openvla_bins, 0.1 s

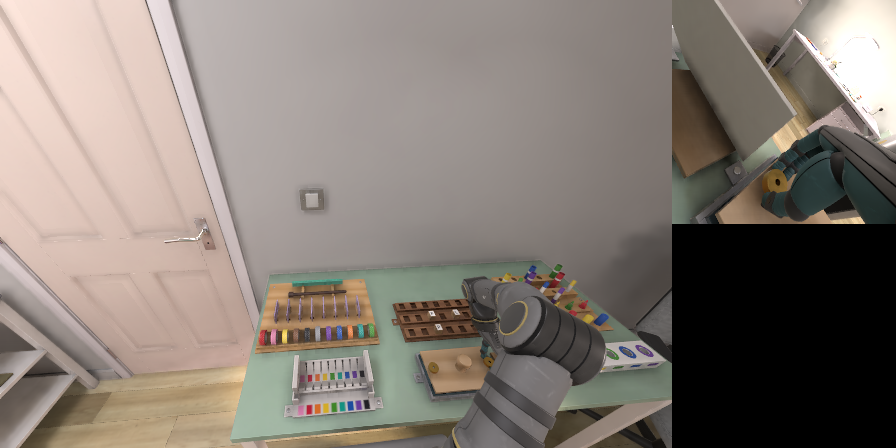R 433 387 627, 0 84 54, 34 50 -80, 21, tips 11 20 104, 17 54 106, 4 54 105. Base. Camera 724, 0 -85 -53

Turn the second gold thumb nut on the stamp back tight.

128 128 129 129 144 140 18 129 128 128 128 128 128 128 128 128 128 128 128
